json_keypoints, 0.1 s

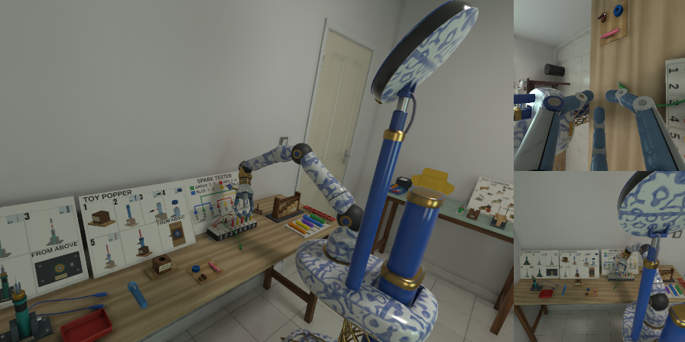R 477 191 160, -57 46 -69, 53 -43 -73, 22, tips 0 -19 146, 17 10 147, -17 9 147. Base. Camera -314 988 711, 65 -70 -29, -70 -70 13
{"arm": {"points": [545.2, 136.6, 241.8, 465.9, 200.4, 174.9, 488.3, 182.4, 144.3], "thumb": [0.0, -18.6, 146.3], "index": [16.5, 9.9, 146.6], "middle": [-16.8, 9.4, 146.5]}, "base": [0.0, 0.0, 0.000]}

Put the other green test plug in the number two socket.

{"arm": {"points": [547.4, 134.7, 229.7, 468.0, 198.5, 162.7, 490.6, 180.3, 132.0], "index": [16.4, 9.9, 146.6], "middle": [-16.9, 9.3, 146.5]}}
